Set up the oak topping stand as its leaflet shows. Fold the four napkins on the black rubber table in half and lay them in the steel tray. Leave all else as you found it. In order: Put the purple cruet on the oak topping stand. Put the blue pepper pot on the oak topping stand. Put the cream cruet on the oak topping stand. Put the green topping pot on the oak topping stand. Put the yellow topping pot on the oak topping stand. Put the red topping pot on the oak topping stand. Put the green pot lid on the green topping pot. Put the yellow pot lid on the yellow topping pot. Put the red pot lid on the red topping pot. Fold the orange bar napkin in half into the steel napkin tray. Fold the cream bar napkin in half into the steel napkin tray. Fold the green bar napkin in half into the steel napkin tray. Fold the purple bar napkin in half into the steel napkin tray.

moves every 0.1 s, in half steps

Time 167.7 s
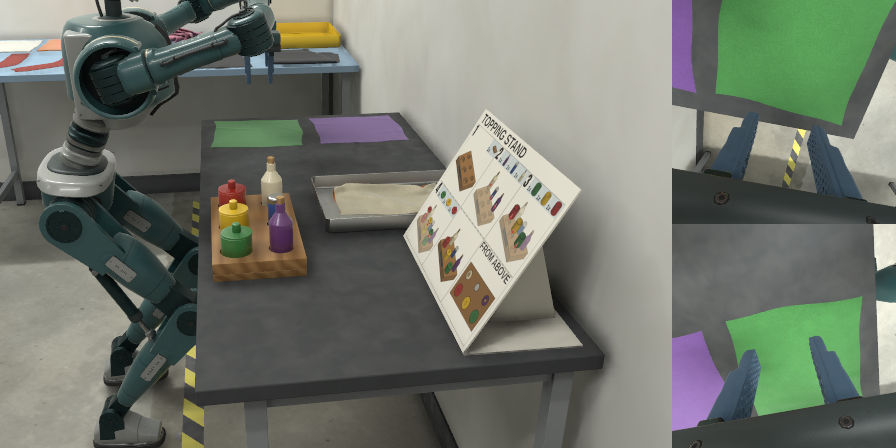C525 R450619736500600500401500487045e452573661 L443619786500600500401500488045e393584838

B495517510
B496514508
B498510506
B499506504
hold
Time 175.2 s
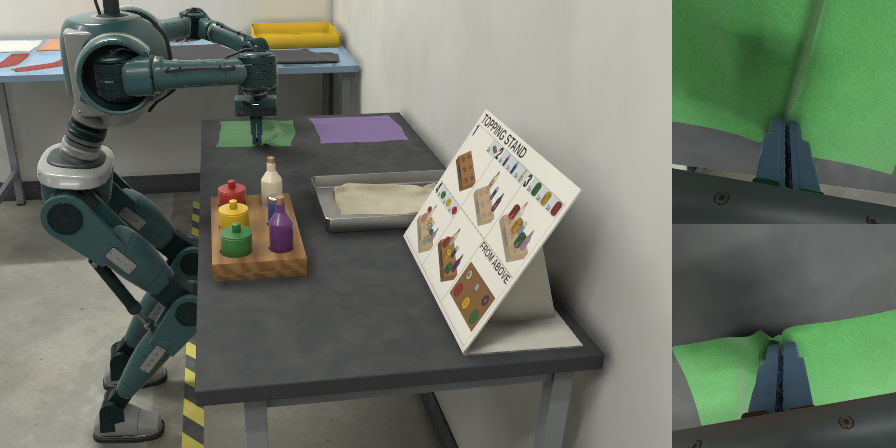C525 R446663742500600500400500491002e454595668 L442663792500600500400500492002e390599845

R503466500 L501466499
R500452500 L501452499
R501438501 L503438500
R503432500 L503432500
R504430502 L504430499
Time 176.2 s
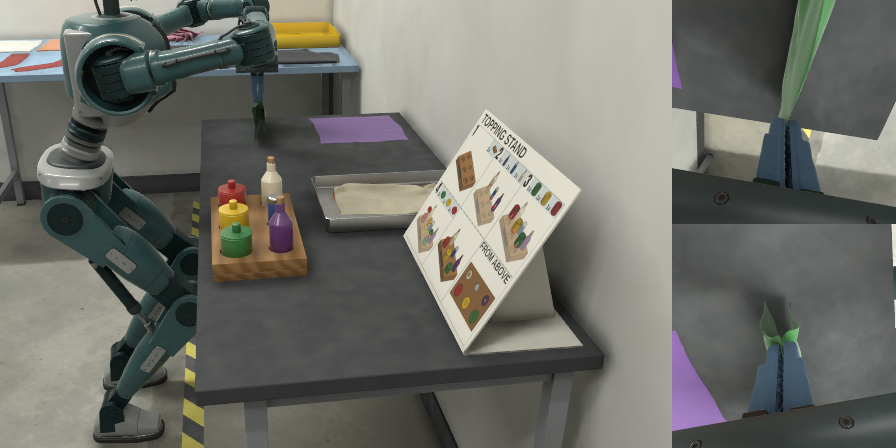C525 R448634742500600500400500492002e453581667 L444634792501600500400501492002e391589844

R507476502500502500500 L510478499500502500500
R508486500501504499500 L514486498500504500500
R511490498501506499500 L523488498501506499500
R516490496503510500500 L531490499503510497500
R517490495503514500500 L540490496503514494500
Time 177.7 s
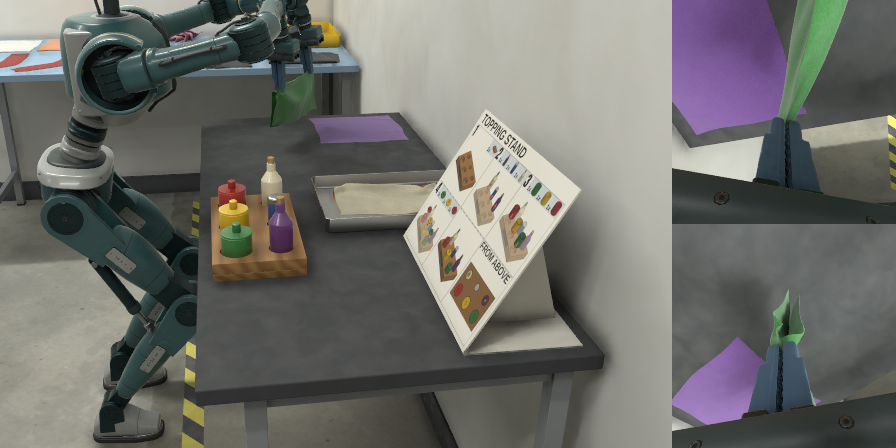C525 R464624739505599510409501540002e452577659 L483624784519598508410514541002e415584826

R530494503507530496500 L576494476503532486500
R531494501507530496500 L576494474502532485500
R531494501507530496500 L573496473502532485500
R531496504504530496500 L571496473502532487500
R532496506504528496500 L568496473500530489500e526500460
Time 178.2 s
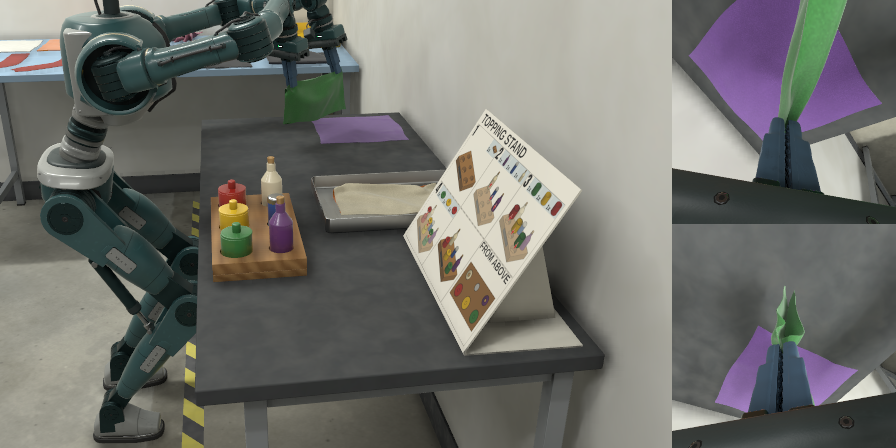C525 R472623740512598513424500564002e452576659 L504622777532595503429522567002e424585815

R531496507504526496500 L564496472499528487500e524502461
R529496506504526496500 L559496473499528487500e523504463
R527496505504524496500 L555498474499528487500e521504464
R527496505503522494500 L551498475498524489500
R524498505503520494500 L543498479499522490500
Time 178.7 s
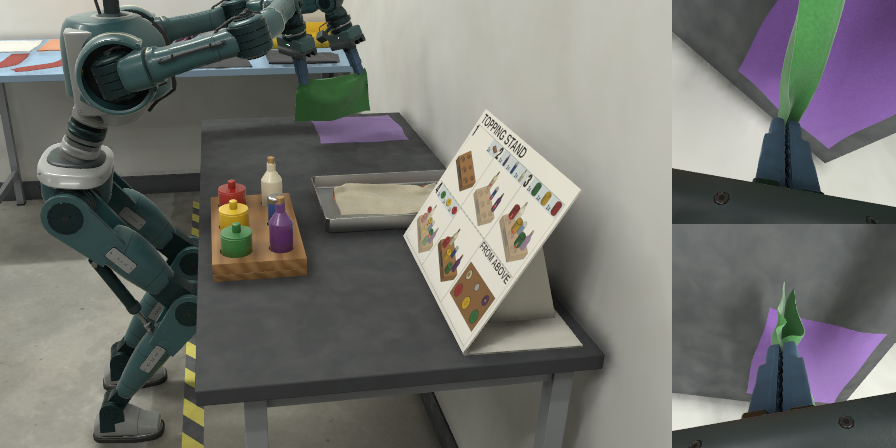C525 R479621741518597514439500579002e452575661 L518622771540591494449528581002e430585805

R522498507503518497500 L538498482498520491500
R518498505503514497500 L532498482499516493500
R514500503500512497500 L526500484499512496500
R510500502500508497500 L517500489499508496500
R507500502501506499500 L510500496500506497500
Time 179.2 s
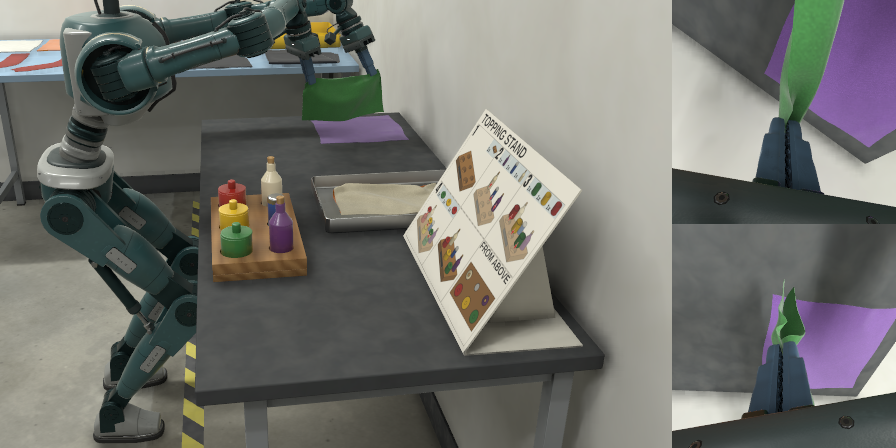C525 R485621742523597512451500587002e451575663 L527621766544589486464532588002e433586797

hold
L501498499
R500500500
L500500500
hold
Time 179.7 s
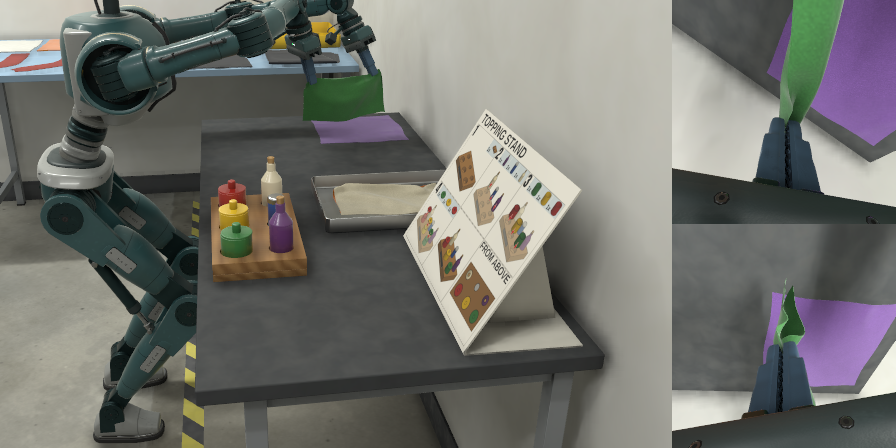C525 R485621743523596513452500588002e451575663 L528621766545588486465532588002e433586796

hold
hold
B500498499
B501495497
B503491495
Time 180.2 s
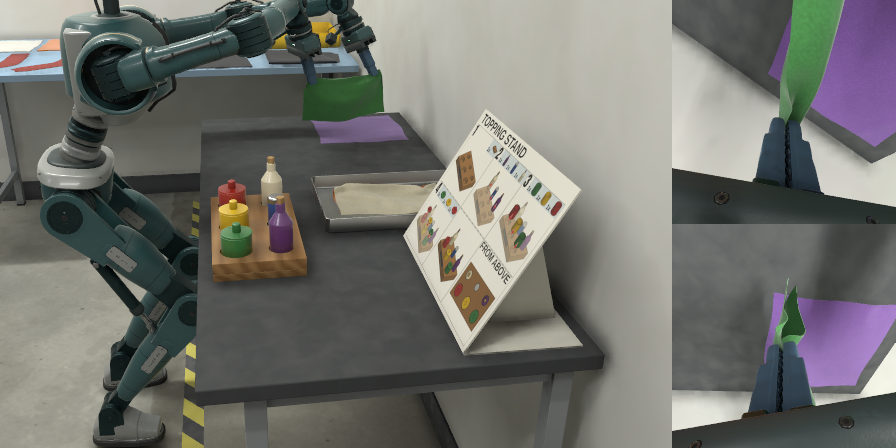C525 R485621741523596513452500588002e452575662 L528621765545588486465532588002e433587795

B504487492
B505484490
B505480488
B506477486
B507473484
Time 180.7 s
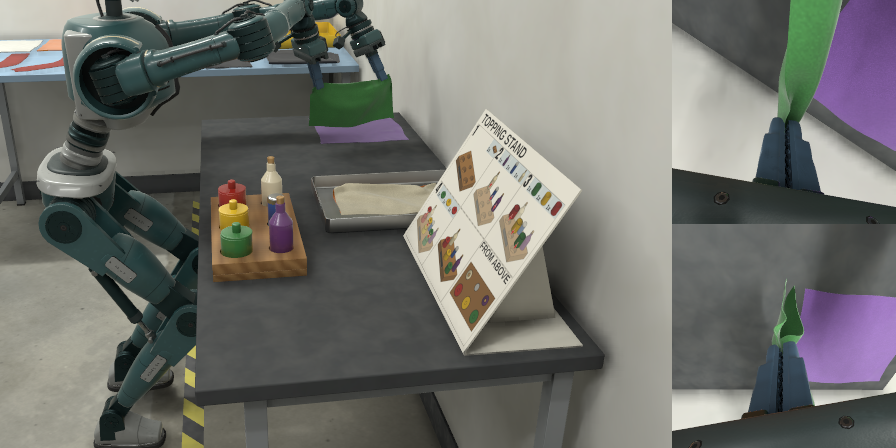C525 R490621727524596512456500590002e453575650 L534621749544588484469532590002e441587783

B508471482
B508469481
B508467480
B509464479
B510463478
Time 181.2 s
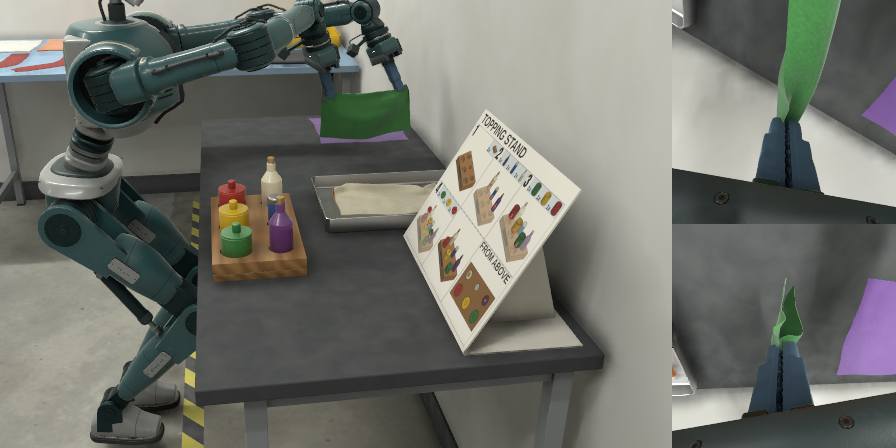C525 R497621701525596510462500593002e455575626 L543621719543588481475532592002e452586760

B510462477
B510461476
B510461476
B510460476
B510461476
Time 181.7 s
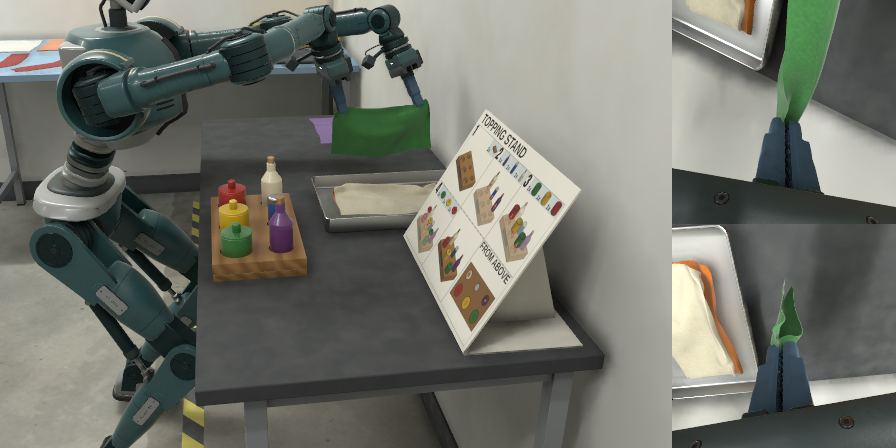C525 R504621668525596508471500596002e455575598 L551621683541588477483532593002e464586732

B510462477
R500500500499500501500 B510464478
R500500500 B509465479
L500500500497500500500 B508467480
B508469481
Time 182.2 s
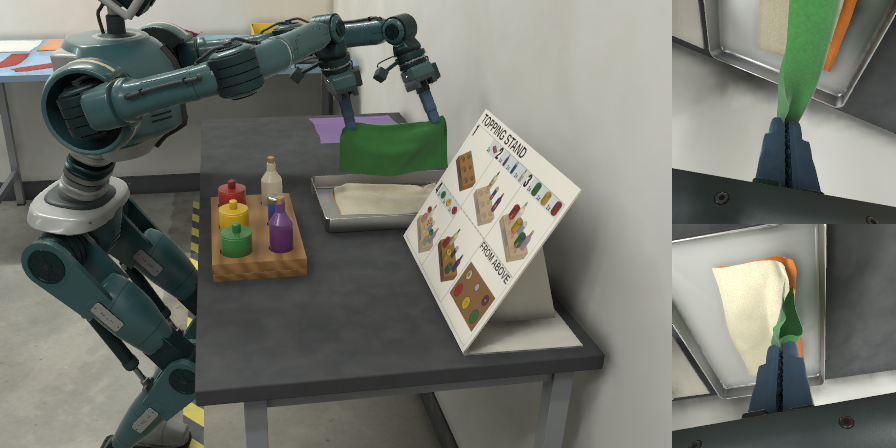C525 R507621641525597505478500598002e453575572 L555621651539588474490532594002e472587704

B508472483
B507474485
B506478487
B505481488
B504485490
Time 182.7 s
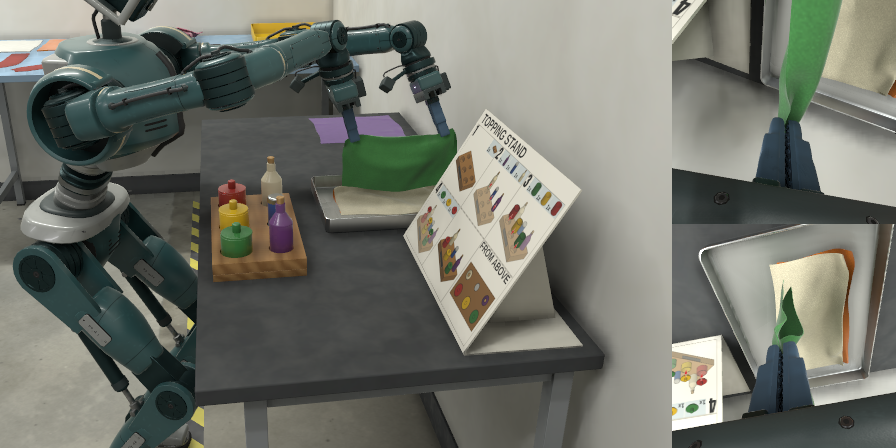C525 R508621617526597504484500599002e450575554 L556621625537588471496533594002e477587686

B503488493
B502492496
B501496498
hold
hold
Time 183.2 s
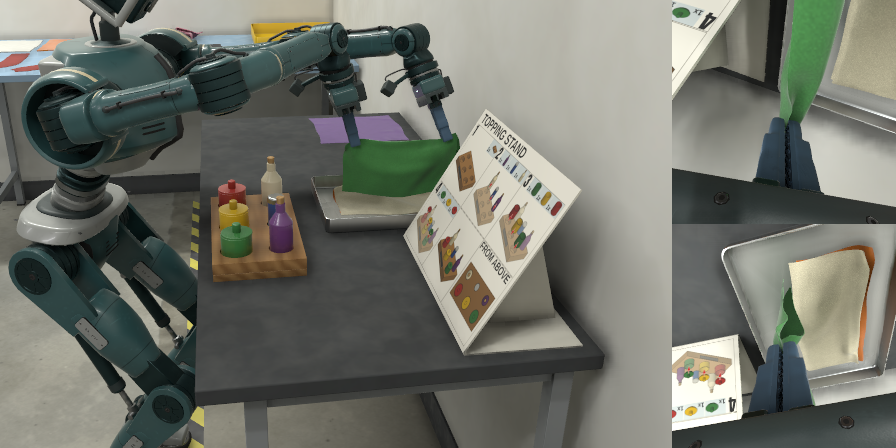C525 R508621611526597503486500599002e449575549 L556621618537588471498533595002e478587680

hold
hold
hold
hold
hold
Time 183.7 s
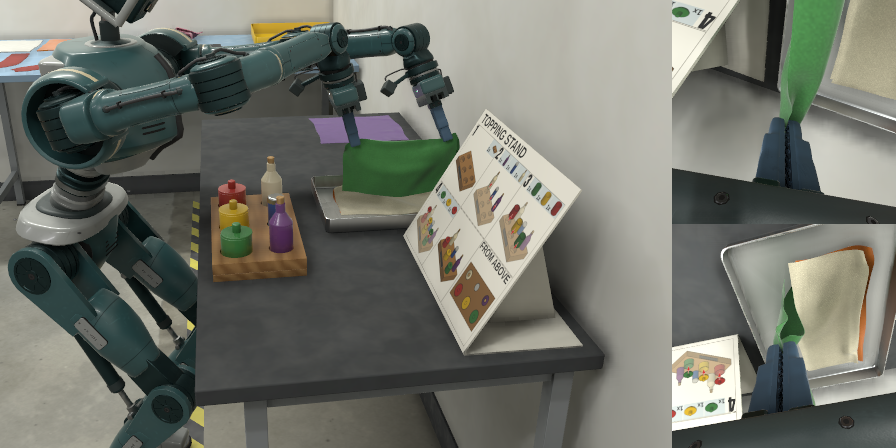C525 R508621611526597503486500599002e449575549 L556621618537588470498533594002e478587680

hold
hold
hold
hold
R500508500 L500508500
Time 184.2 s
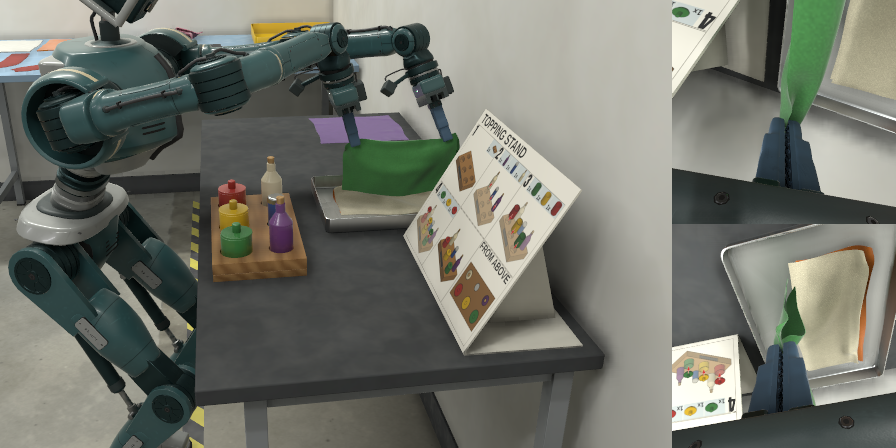C525 R508621611526597503486500599002e449575549 L556621618537588470498533594002e478587680

R500518503 L500518503
R500532506 L500532506
R498540507 L500540506
R500544508 L500544506
R498540510 L500540508
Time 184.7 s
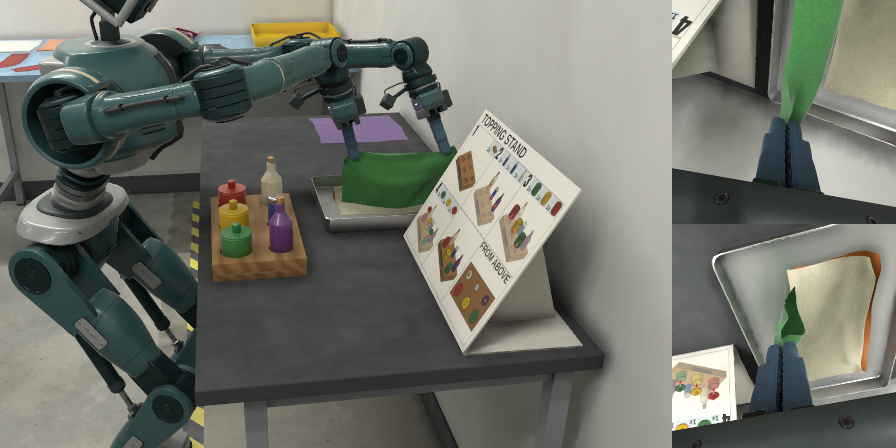C525 R508630613526597503486500599002e450578549 L556629619537588470498533594002e479591683

R498536513 L498536513
R498532515 L498532518
R496530522 L496530522
R496526525497502500500 L496528525
R496526528494502500500 L497526530501500501500
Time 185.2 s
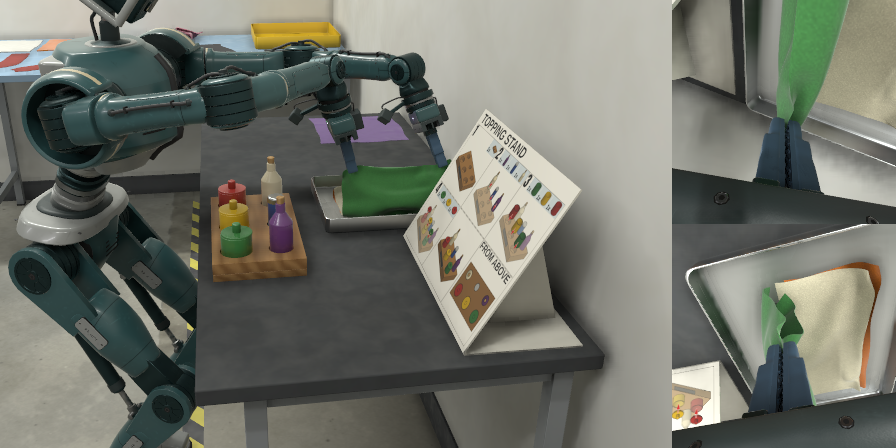C525 R507638618526597503486501599002e452582553 L555638624537588470498533594002e479596690

R496526531494502500500 L496526531
R496526531496502498500 L496524531
R496524528 L496524531
R495522527496500498500 L496524528e494506529
R496522528494500500500 L496524525
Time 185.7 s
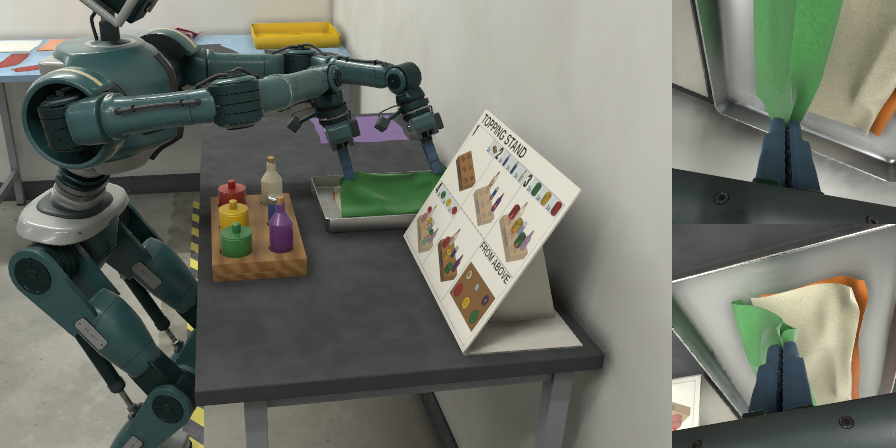C525 R506645626527596498487505599002e454585561 L554645632536588471498532595002e478599698

R497522527494502500500 L497522527
R496522525496502498500 L497522527
R496522525496502498500 L496520525
R496520525496502498500 L496520525
R496518522 L496518522
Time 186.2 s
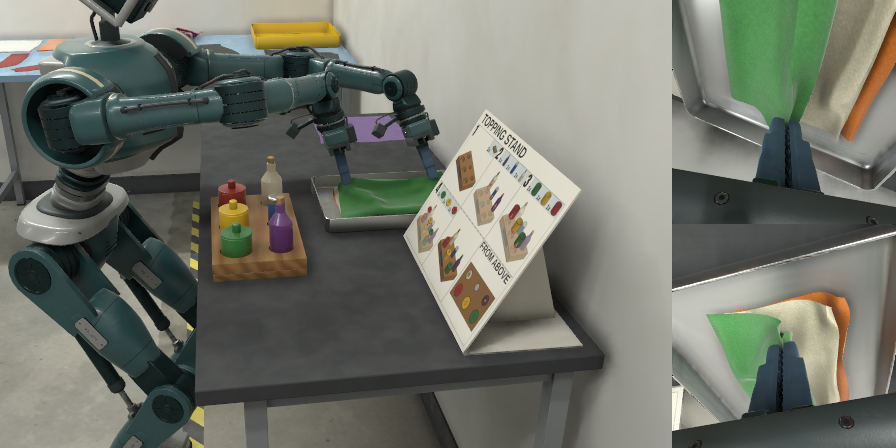C525 R505651633527596493489510599002e455587570 L553651639536588471498532595002e476602704

R496516520497500500500 L496518522
R496516520496500501500 L498516521
R498516518 L499516520
R498514515497502500500 L498512515
R500510511 L498510510
